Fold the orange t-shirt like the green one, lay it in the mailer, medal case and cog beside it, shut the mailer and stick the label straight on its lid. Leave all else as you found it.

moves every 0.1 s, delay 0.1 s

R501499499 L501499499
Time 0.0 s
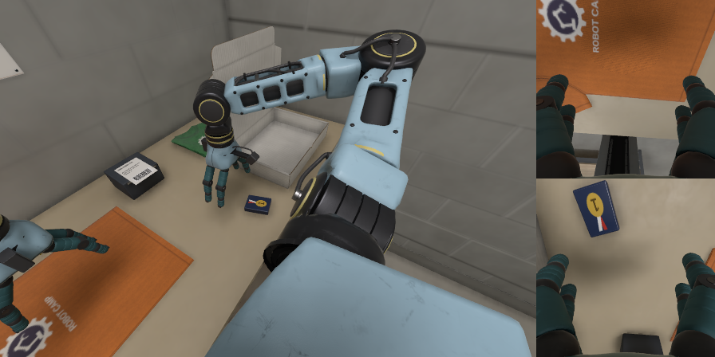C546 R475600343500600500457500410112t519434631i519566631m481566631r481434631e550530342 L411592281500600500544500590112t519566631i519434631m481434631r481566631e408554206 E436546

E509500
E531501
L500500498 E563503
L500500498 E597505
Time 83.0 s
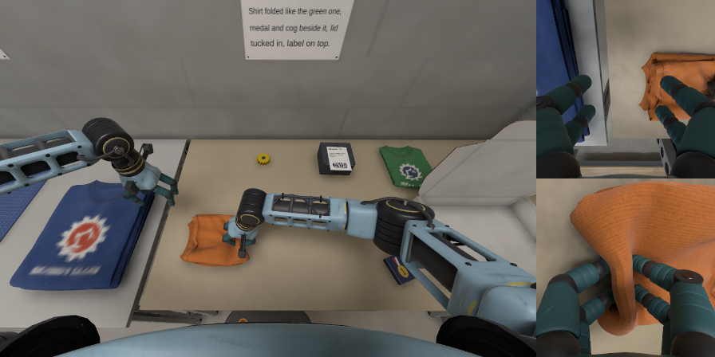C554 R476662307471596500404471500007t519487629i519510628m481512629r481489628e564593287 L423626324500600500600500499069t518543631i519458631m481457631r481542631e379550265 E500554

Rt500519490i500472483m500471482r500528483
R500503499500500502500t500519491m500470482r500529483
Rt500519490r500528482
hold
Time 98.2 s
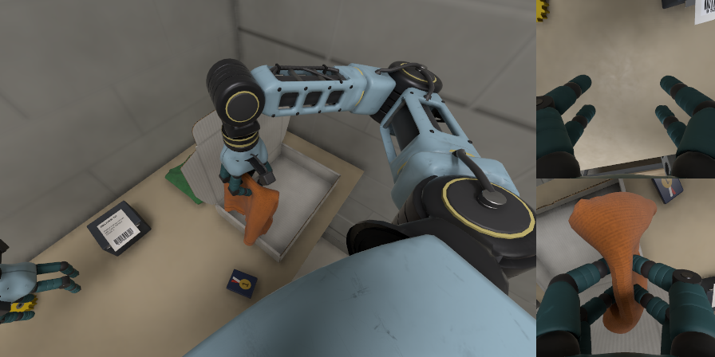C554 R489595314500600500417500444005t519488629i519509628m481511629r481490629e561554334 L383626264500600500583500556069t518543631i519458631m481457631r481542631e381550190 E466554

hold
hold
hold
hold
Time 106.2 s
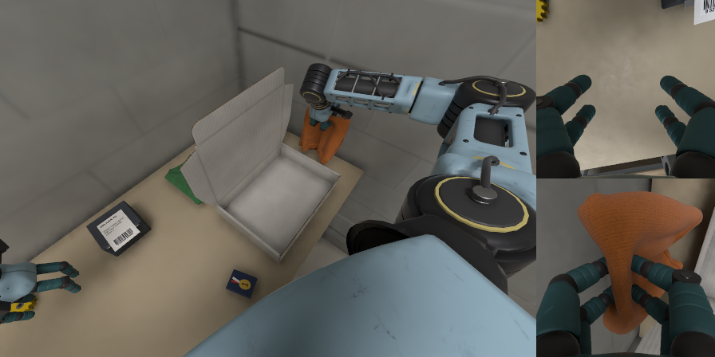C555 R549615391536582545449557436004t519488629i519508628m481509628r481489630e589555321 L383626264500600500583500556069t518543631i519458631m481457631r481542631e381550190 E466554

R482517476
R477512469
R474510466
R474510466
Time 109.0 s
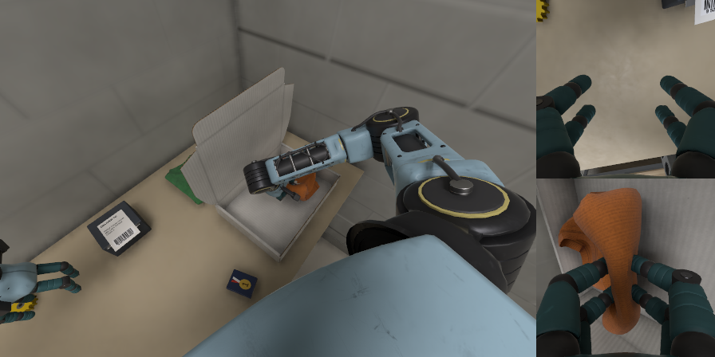C554 R514649348536582545449558436004t519488629i519508628m481509628r481489630e564574329 L383626264500600500583500556069t518543631i519458631m481457631r481542631e381550190 E466554

R496506493
hold
hold
hold
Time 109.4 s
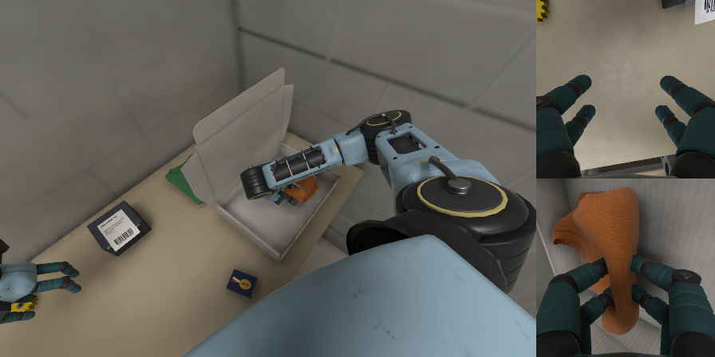C554 R513651346536582545449557436004t519488629i519508628m481509628r481489630e563575329 L383626264500600500583500556069t518543631i519458631m481457631r481542631e381550190 E466554

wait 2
R499501498
R498503496
R496506494
R495508492
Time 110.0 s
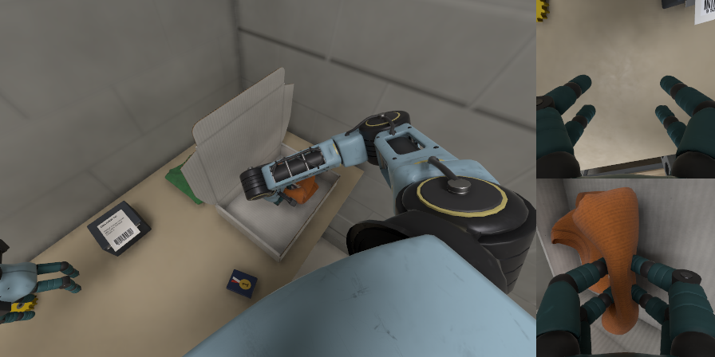C554 R512651345536582545449557436004t519488629i519508628m481509628r481489630e562576329 L383626264500600500583500556069t518543631i519458631m481457631r481542631e381550190 E466554

R493509489
R492510488
R491510487
R492510488
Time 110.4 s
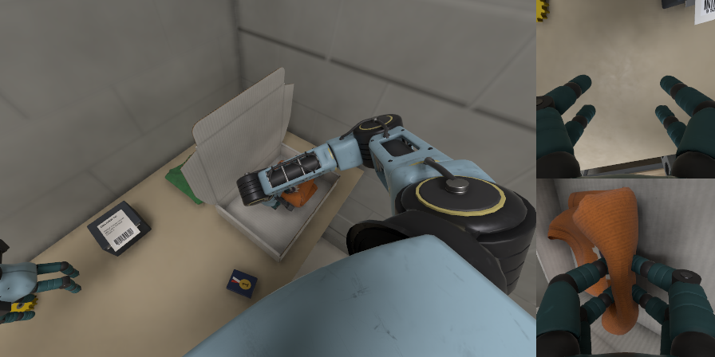C554 R510654343536582545449558436004t519488629i519508628m481509628r481489630e559578328 L383626264500600500583500556069t518543631i519458631m481457631r481542631e381550190 E466554

R493508490
R495506492
R497504494
hold
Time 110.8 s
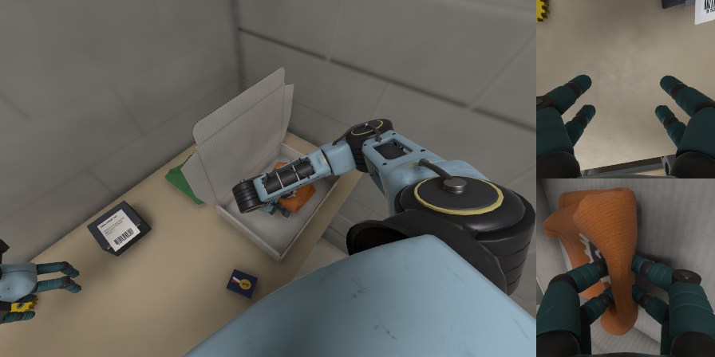C554 R508657340536582545449558436004t519488629i519508628m481509628r481489630e556580328 L383626264500600500583500556069t518543631i519458631m481457631r481542631e381550190 E466554

hold
hold
hold
R499499498496500503500t499517492i500477487m500476486r500527484
R498499497493500506500t499516493i500479488m500478488r500525486
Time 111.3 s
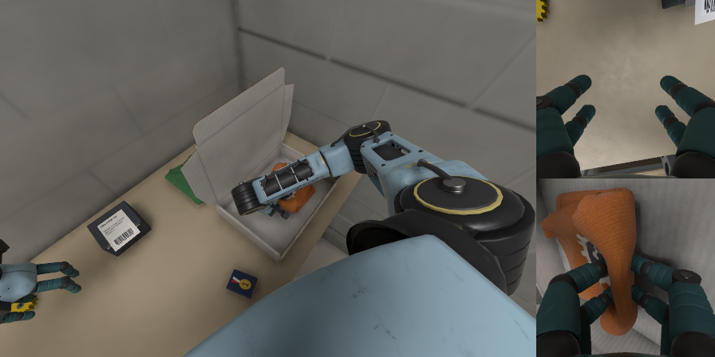C554 R507657339536582545449557436004t519488629i519508628m481509628r481489630e556581328 L383626264500600500583500556069t518543631i519458631m481457631r481542631e381550190 E466554

R497498495490500508500t500511496i500485493m500484493r500518491
R497498495489500509500t500499500i500501500m500500499r500502498
R496498494488500509500t500489501i500515502m500513502r500488501
R497498494488500509500t500491501i500513502m500512502r500490501e514490502
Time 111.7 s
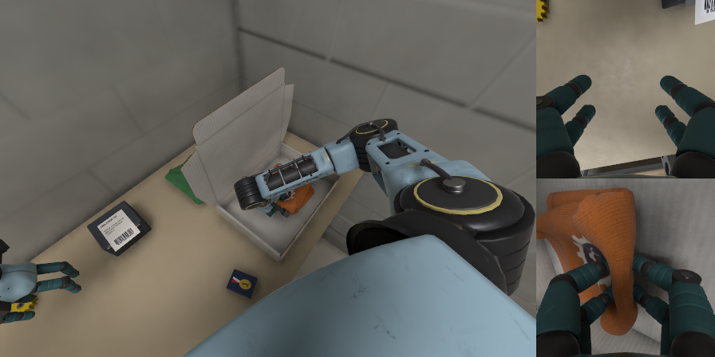C554 R506657338529589536445547431008t519486630i519511629m481512629r481487630e561579328 L383626264500600500583500556069t518543631i519458631m481457631r481542631e381550190 E466554

R496498494488500510500t500482501i500522502m500521502r500480501
R496498494488500510500t500492501i500510501m500510501r500490501
R496498495488500510500t500487500i500514500m500514500r500485500
R497498494489500509500t500496500i500505500m500505500r500494500
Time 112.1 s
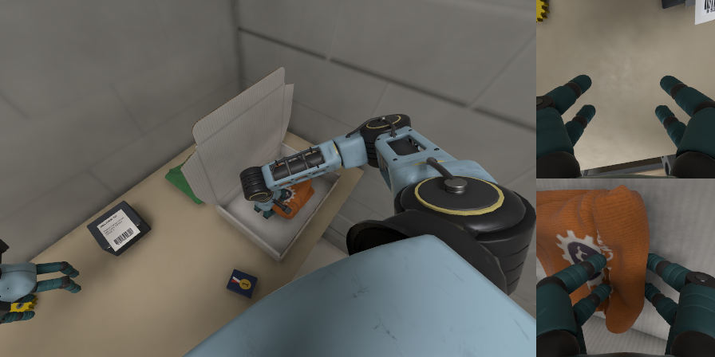C554 R504656336520595525441532426042t519471631i519529631m481529631r481472631e565576328 L383626264500600500583500556069t518543631i519458631m481457631r481542631e381550190 E466554

R497493494491500508500t500493500i500507500m500507500r500493500
R496488492493500506500t500496500i500505500m500505500r500495500
R496483491495500504500
R495481491496500503500t500497500i500503500m500504500r500497500
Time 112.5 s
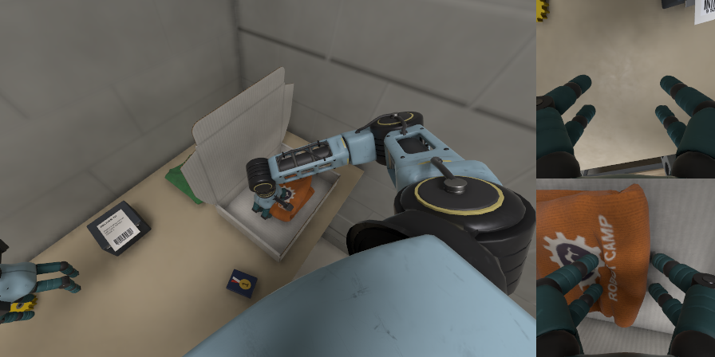C554 R503654334512598516439520424056t519464631i519536631m481536631r481464631e568574328 L383626264500600500583500556069t518543631i519458631m481457631r481542631e381550190 E466554

R495479490496501503500i500502500m500502500r500498500
R494478488496503504500t500497500i500503500m500503500r500497500
R493475485495506504500r500498500
R493472483495509504500t500497500i500503500m500503500r500497500
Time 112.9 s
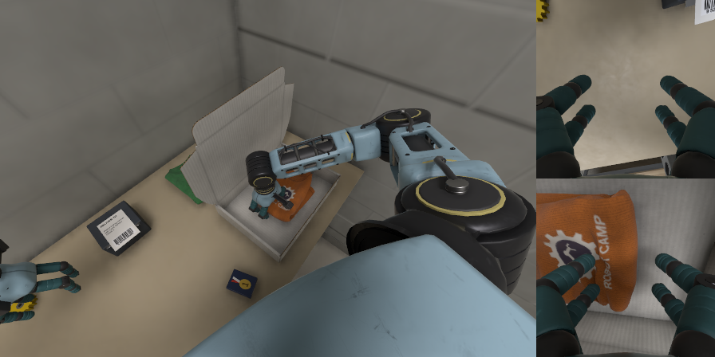C554 R501648330509599511437514424061t519461631i519539631m481539631r481461631e570572328 L383626264500600500583500556069t518543631i519458631m481457631r481542631e381550190 E466554

R493469480495511505500
R493468477495513505500t500497500i500503500m500503500r500496500
R493470474494514506500i500503500r500497500
R493475472494516506500t500497500i500504500m500503500r500497500
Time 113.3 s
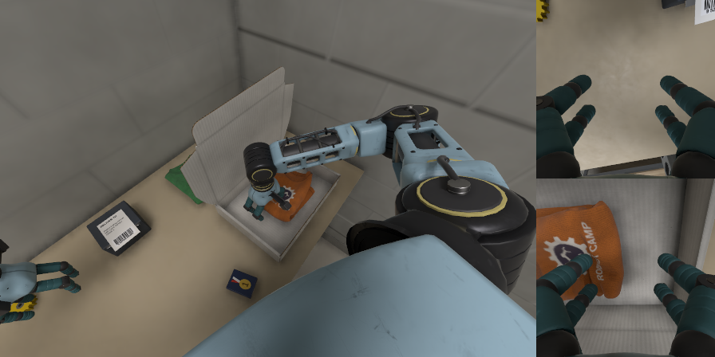C554 R498639324504600506428507431067t519458631i519541631m481541631r481459631e571570328 L383626264500600500583500556069t518543631i519458631m481457631r481542631e381550190 E466554

R492483470495518505500r500498500
R492490470497518503500i500502500m500502500
R494496477498514501500
hold
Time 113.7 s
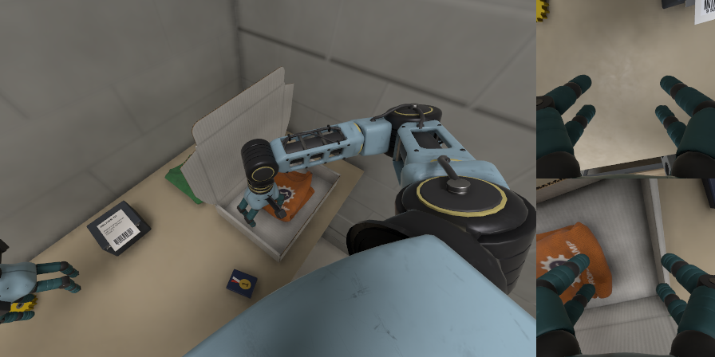C554 R495633315500600501416500445072t519456631i519544631m481543631r481457631e570571328 L383626264500600500583500556069t518543631i519458631m481457631r481542631e381550190 E466554

hold
hold
hold
hold
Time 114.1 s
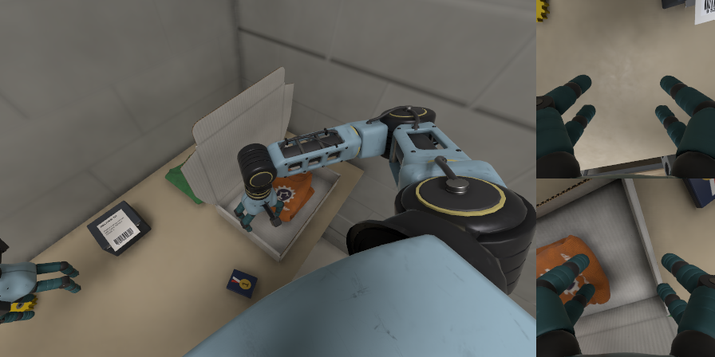C554 R495633313500600500414500450072t519456631i519544631m481544631r481456631e569571328 L383626264500600500583500556069t518543631i519458631m481457631r481542631e381550190 E466554

R497500489500507500500t500499500i500501500m500502500r500498500
R494500479500514500500t500497500i500503500m500503500r500497500
R491500469500519500500
R489500466500522500500t500497500i500503500m500503500r500497500e479512502
R489500465500522501500
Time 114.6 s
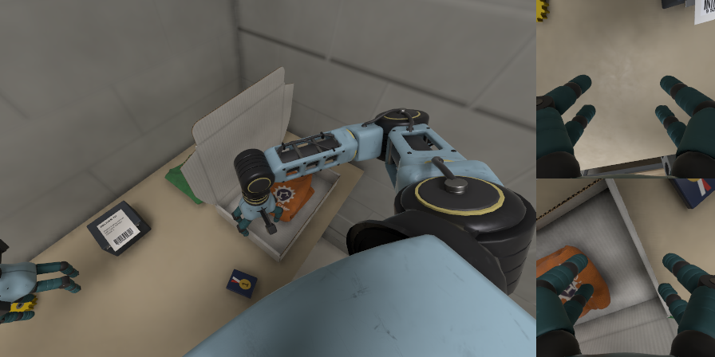C554 R493634307500600500408500462077t519453631i519546631m481546631r481454631e565575328 L383626264500600500583500556069t518543631i519458631m481457631r481542631e381550190 E466554

R489501465500523501500t500498500i500503500m500503500r500497500
R490501465500522501500
R491502466500522500500t500498500i500503500m500503500r500497500
R491502467500521500500t500498500
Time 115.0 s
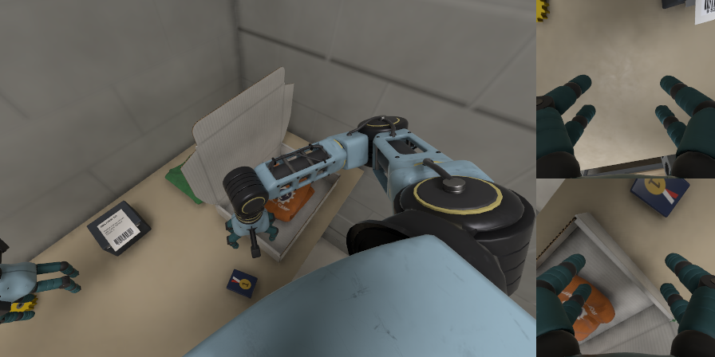C554 R489634297500600500401500485081t519451631i519549631m481549631r481452631e558579328 L383626264500600500583500556069t518543631i519458631m481457631r481542631e381550190 E466554

R491502469500520500500t500497500i500502500m500503500r500497500
R492504471500518500500t500498500i500502500m500502500
R492507473500517501500t500498500i500502500m500502500r500498500
R494513476499516501500
